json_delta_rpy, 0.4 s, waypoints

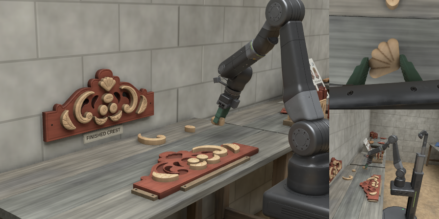R 537 -183 89, 39 4 -92, 12 -99 0, 56. Base. Camera -462 1423 533, 62 -76 -21, -78 -63 1

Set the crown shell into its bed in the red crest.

{"arm": {"position": {"x": 30.2, "y": 152.0, "z": 0.8}, "rotation": {"roll": 0.2, "pitch": -0.1, "yaw": -24.9}, "grip": 0.42}}
